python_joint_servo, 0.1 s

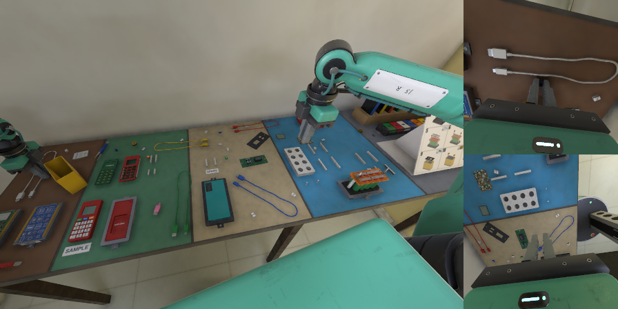R joints 104 75 -89 125 -79 100 -31, 435 -363 212, 0 0 -100, -99 14 0, 11. L joints 85 40 -101 41 -82 78 -98, 753 511 14, 0 -1 -100, 99 -14 0, 9. Torso joints 590. Base. Camera 131 -27 559, 65 -23 -73, -33 -94 0
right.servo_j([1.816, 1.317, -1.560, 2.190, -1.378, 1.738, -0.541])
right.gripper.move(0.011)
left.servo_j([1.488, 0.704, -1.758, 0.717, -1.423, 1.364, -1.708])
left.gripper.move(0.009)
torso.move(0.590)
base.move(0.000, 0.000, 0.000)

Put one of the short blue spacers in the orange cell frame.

left.servo_j([1.505, 0.711, -1.758, 0.728, -1.425, 1.379, -1.703])
left.gripper.move(0.000)
